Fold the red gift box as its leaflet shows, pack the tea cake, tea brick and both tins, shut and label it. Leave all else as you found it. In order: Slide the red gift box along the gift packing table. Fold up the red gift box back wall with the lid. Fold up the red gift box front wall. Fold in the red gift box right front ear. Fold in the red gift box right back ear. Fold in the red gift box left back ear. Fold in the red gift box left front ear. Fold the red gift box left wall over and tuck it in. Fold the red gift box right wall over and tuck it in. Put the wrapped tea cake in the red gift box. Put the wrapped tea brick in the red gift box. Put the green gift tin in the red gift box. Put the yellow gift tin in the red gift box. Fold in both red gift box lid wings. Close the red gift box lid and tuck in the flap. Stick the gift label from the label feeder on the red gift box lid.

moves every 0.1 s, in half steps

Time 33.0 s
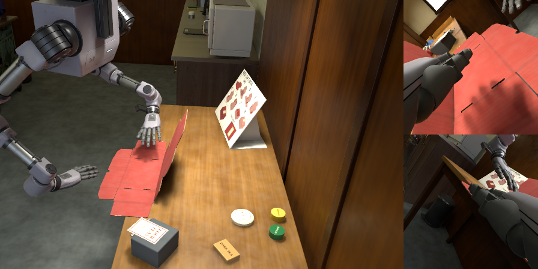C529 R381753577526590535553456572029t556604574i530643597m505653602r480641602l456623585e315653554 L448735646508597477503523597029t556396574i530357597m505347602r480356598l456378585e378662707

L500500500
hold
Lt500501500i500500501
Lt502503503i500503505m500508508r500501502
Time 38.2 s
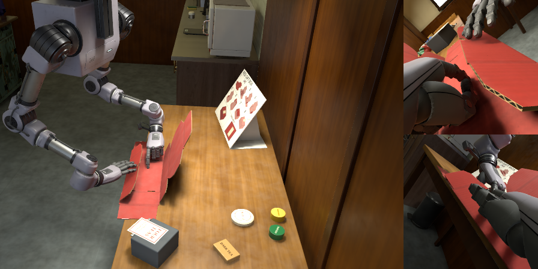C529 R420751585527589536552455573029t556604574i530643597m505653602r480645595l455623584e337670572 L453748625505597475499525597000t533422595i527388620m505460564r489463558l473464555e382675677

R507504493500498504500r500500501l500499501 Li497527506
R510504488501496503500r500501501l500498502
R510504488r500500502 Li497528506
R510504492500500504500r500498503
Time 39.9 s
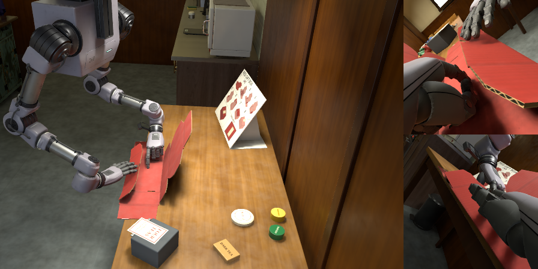C529 R421750583527589536549455575029t556604574i530643597m505653602r480645598l456622585e339671569 L453748624505597474499526597000t533422595i526389621m505460564r489463558l473464555e382675677

Rr500499501
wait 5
Rr500498502
hold
hold
hold
Rr500499501
Rl501496505
Li497531505
hold
hold
Rl501495505
hold
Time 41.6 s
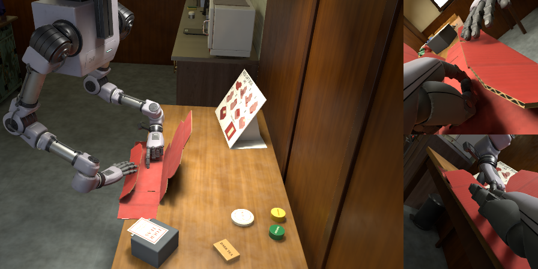C529 R421750583527589536549455575029t556604574i530643597m505653602r480644598l456622586e339671569 L453748624505597474499526597000t533422595i526390621m505460564r489463558l473464555e382675677

hold
Rl501497503
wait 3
Rr500500501
hold
hold
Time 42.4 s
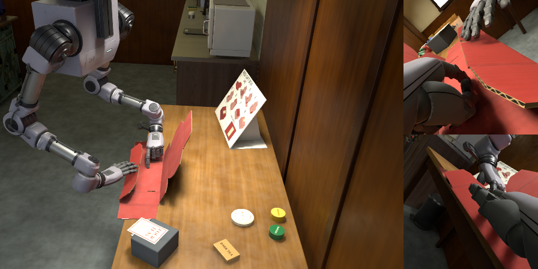C529 R421750583527589536549455575029t556604574i530643597m505653602r480645598l456622585e339671569 L453748624505597474499526597000t533422595i526390621m505460564r489463558l473464555e382675677

Rr500497503
Rr501496504
Rr500497503
Rr500500499
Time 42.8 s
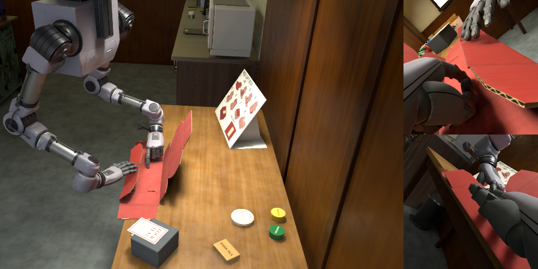C529 R421750583527589536549455575029t556604574i530643597m505653602r480644599l456622585e339671569 L453748624505597474499526597000t533422595i526390621m505460564r489463558l473464555e382675677

hold
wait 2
Rr500499501l501497504
R502504501
R498496492501498506500r500499502
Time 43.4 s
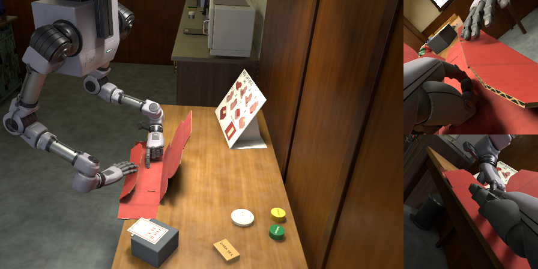C529 R421750583527589536549455575029t556604574i530643597m505653602r480644597l456622585e338671569 L453748624505597474499526597000t533422595i526390621m505460564r489463558l473464555e382675677

R490488482501494506500l501497503
R474482486r500501500
R456480495r500501499l501498502 Li497530505
R444484502l500500501
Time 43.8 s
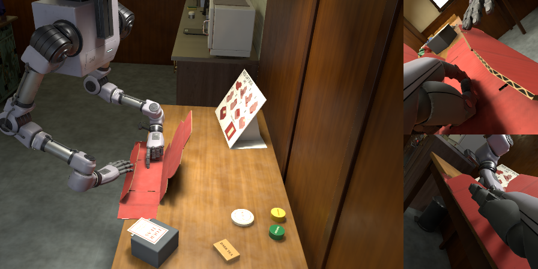C529 R418747580525590537547455576029t556604574i530643597m505653602r480645598l456620588e333669565 L453748624505596474500526597000t533422595i526390621m505460564r489463558l473464555e382675677

R441492503r500501498
R440504502r500502497l500499501
R442512501l500500499
R448522503
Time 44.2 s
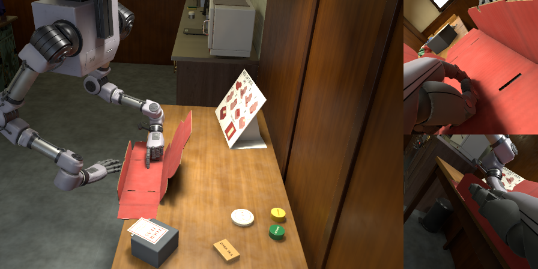C529 R404746579524590537548456576029t556604574i530643597m505653602r480643600l456619589e325663561 L453748624505596474500526597000t533422595i526390621m505460564r489463558l473464555e382675677

R457524496500498500500l499503496
R479512465501488498500r500503497
R498498430500476496500
R509488411500472496500r500503497
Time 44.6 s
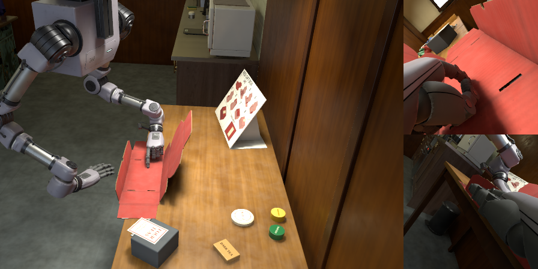C529 R399749574523589539543455578029t556604574i530643597m505653602r480644599l456622585e325662551 L453748625505597474500526597000t533422595i526390621m505460564r489463558l473464555e382675677

R510486409500472496500r500502497 Li497529505
R514482414502476497500
R519480415501480498500 Li497528505
R525478416500484500500r500501498
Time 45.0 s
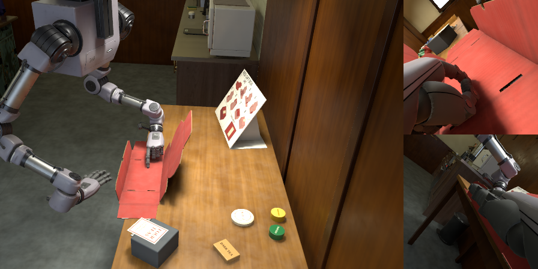C529 R402745555518588543526453585029t556604574i530643597m505653602r480644599l456622585e333663531 L453748625505596474500526597000t533422595i526391622m505460564r489463558l473464555e382675677

R533478422502488501500r500501498 Li497527505
R542478427501490503500r500502497
R547482430498492503500r500502497
R538488451 Li497527505
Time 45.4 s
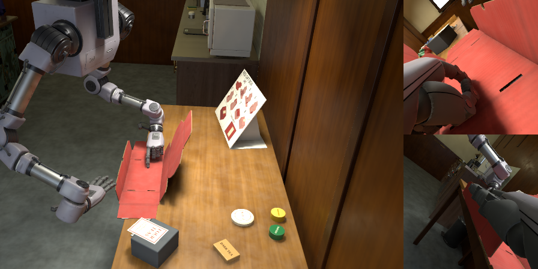C529 R411740536513588545518453587029t556604574i530643597m505653602r480642601l456622585e344663520 L453748625505596474500526597000t533422595i526391622m505460564r489463558l473464555e382675678

R529494469498498503500
R513498487499498502500 Li497526505
hold
hold
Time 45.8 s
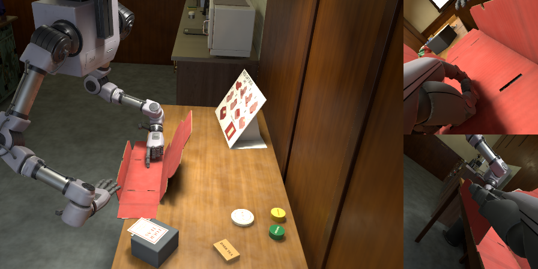C529 R415739531511589544517454587029t556604574i530643597m505653602r480642601l456622585e348664518 L453748625505596474500526597000t533422595i526391622m505460564r489463558l473464555e382675677

hold
R498502503 Li498526505
hold
R497502505 Li498525505
R497502505
R497502505
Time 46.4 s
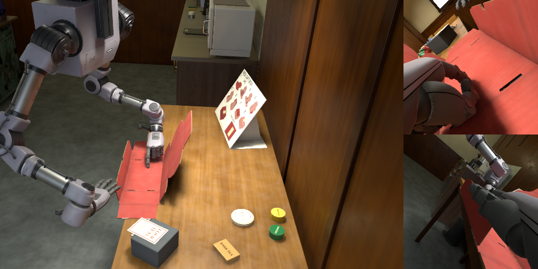C529 R415739532511589544517454587029t556604574i530643597m505653602r480642601l456622585e348664518 L453748625505596474500526597000t533422595i526391622m505460564r489463558l473464555e382675677

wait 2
Rr500501499
Rt500498502i500496504m500494506 Li498524505
Rt498493509i498487513m500457524r502480514l501494507
Rt493485515i498480517m500406510r507427517l509460520
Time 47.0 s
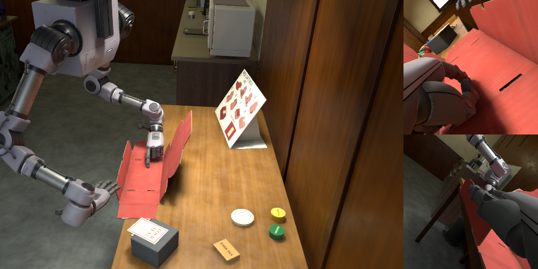C529 R415739532511589544517454587023t555602577i530639602m505641613r481638605l456621586e348664518 L453748625505596474500526597000t533422595i526391622m505460564r489463558l473464555e382675677

Rt485480517i497477517m500397463r509399481l516423502
Rt482483511m500434442r506421446l515424467
Rt486488506r502467446l508456453
Ri499492504
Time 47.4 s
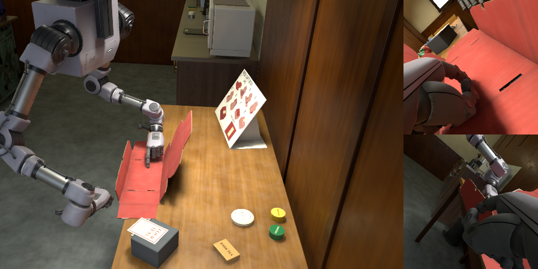C529 R415739532511589544517454587000t537582594i527616618m505539571r489536570l473536568e348664518 L453748625505596474500526597000t533422595i526390622m505460564r489463558l473464555e382675677

Rt496497502m500500493r500500492
R501502503499500502500t498499501m500501495r500501495l500500495 Li498523505
R509512508493500503500t498499501r500502496l500501496
R521522516488502504500t499500499
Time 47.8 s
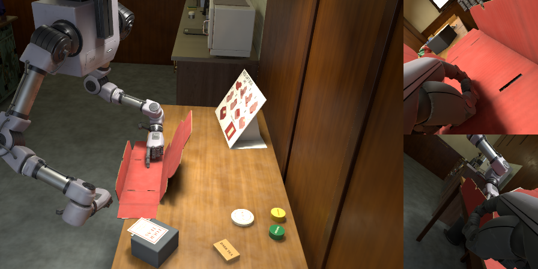C529 R416740532510590542518456588000t533578595i526610621m505540564r489537560l473536555e348665520 L453748625505596474500526597000t533422595i526391622m505460564r489463558l473464555e382675677

R528526520485502505500
R529524518485500505500t500500499r500500499
R531518515491500504500
R535510508496500502500
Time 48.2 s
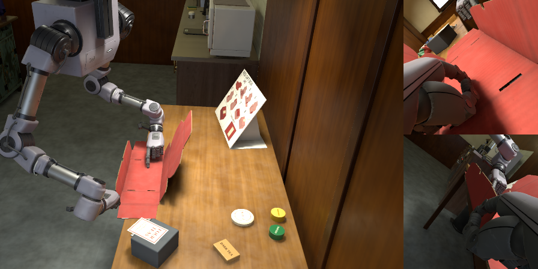C529 R421745535508594534519465592000t533578594i526610621m505540564r489538559l473536554e353671527 L453748625505596474500526597000t533422595i526390621m505460564r489463558l473464555e382675677

R540504504499498502500
R544502505
R551500509500494500500
R557498515500492500500
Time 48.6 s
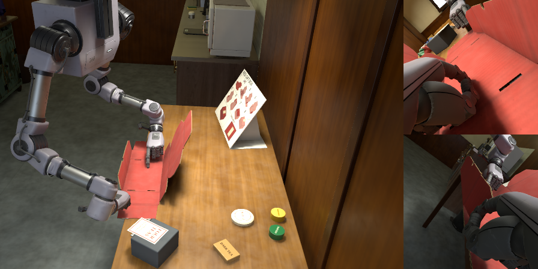C529 R430746536507594534519466592000t533578594i526610621m505540564r489538558l473536554e363675530 L453748625505596474500526597000t533422595i526390621m505460564r489463558l473464555e382675677

R555492528503492499500
R548488540506494499500
R533484549508498498500
R517482556513500499500 Li498523504
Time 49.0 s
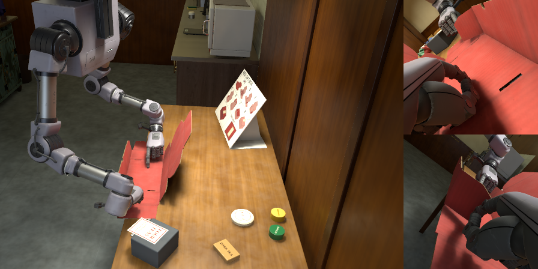C529 R442743544506593537513462592000t533578594i526609622m505540564r489538558l473536554e373678536 L453748625505597474500526597000t533422595i526390621m505460564r489463558l473464555e382675677

R500486559515500498500
R487490561515500498500i500502499
R477492559510498499500 Li498523505
R470494554504494500500
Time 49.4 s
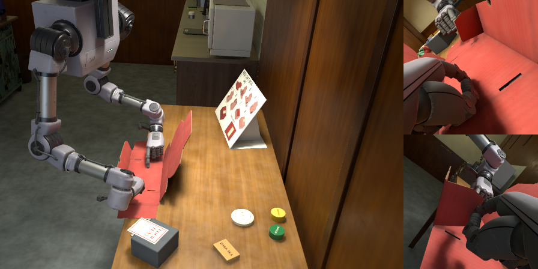C529 R440740556507589546512454588000t533578594i526609622m505540564r489538558l473536554e370680543 L453748625505597474500526597000t533422595i526390621m505460564r489463558l473464555e382675677

R467496548502484501500i500502499
R467500541502476501500i500502499
R479502525500482500500
R491502511500492500500
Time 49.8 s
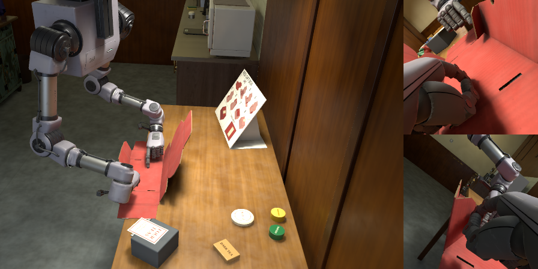C529 R435740564501588547502453588000t533578594i526610621m505540564r489538558l473536554e369681550 L453748625505597474500526597000t533422595i527389621m505460564r489463558l473464555e382675677

hold
Li498524506
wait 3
Ri500500501
hold
